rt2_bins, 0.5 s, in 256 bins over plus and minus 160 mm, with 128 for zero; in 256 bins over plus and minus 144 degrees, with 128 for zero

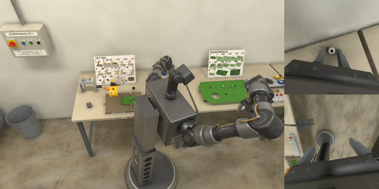R 410 -285 492, 0 0 -100, 0 -100 0, 110. L 564 804 19, 38 37 -85, 69 -72 0, 36. Base. Camera -437 -650 1341, 29 64 -71, 92 -39 3

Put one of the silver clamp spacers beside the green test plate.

0 128 128 128 128 128 128 0 128 128 131 128 128 128 231 128 128 128
